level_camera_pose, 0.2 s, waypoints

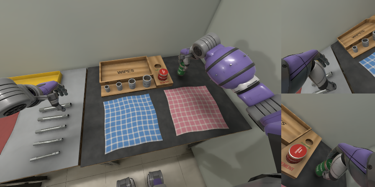R 237 448 485, 13 99 1, -12 0 99, 34, tips 15 24 124, 21 73 125, 3 73 125, -13 68 121. L -322 414 241, 0 100 1, 28 1 -96, 62, tips 15 -8 124, 21 -85 125, 4 -86 125, -12 -86 122. Base. Head -11 56. Camera 556, 0 83 56, 100 0 0
R559612371513599501488500599034t500500500i500500500m500500500r500500500 L420604310500600501528501404062t500500500i500500500m500500500r500500500 B500500500 E500500

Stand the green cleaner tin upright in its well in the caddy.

R547611379513599502486500599019t502527491i499484496m501490497 L419604310500600501528501404062
